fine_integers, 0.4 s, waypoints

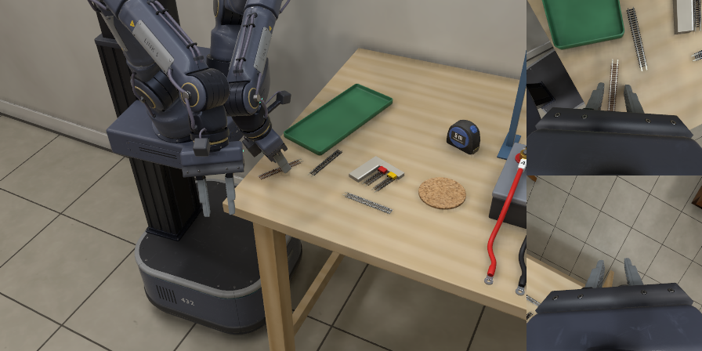R 366 -507 924, 17 -34 -93, -89 -45 0, 36. L 357 -212 804, 23 30 -93, 79 -61 0, 36. Camera 850 -1216 1714, -36 67 -65, 91 41 -8
36620,-50665,92396,24690,-15215,4838,3596,35724,-21167,80386,-26232,-12946,-5166,3616

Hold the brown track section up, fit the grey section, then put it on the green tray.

36570,-50625,92481,24691,-15219,4838,3596,35607,-21061,80435,-26231,-12952,-5162,2617
